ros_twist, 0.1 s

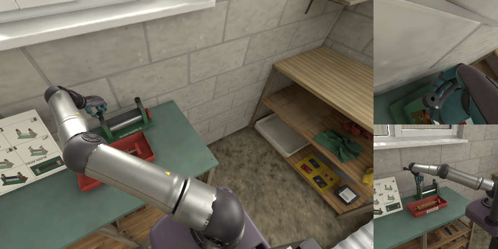R 733 214 159, 0 0 -100, 58 -81 0, 21, tips 10 28 124, 24 65 126, 6 63 125, -10 41 61, -21 40 55. Base. Camera 10 119 803, 55 -30 -78, -47 -88 0

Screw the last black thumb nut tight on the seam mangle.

twist: {linear: {x: 0.000, y: 0.000, z: 0.000}, angular: {x: 0.00, y: 0.00, z: 0.00}}
gripper: {position: 0.021}
thumb: {thumb_x: -0.005, thumb_y: -0.020, thumb_z: -0.001}
index: {index_x: 0.001, index_y: 0.025, index_z: 0.000}
middle: {middle_x: 0.000, middle_y: 0.019, middle_z: 0.001}
ring: {ring_x: 0.000, ring_y: 0.000, ring_z: 0.000}
little: {little_x: 0.000, little_y: 0.000, little_z: 0.000}
cmd_vel: {linear: {x: 0.003, y: 0.002}, angular: {z: 0.00}}
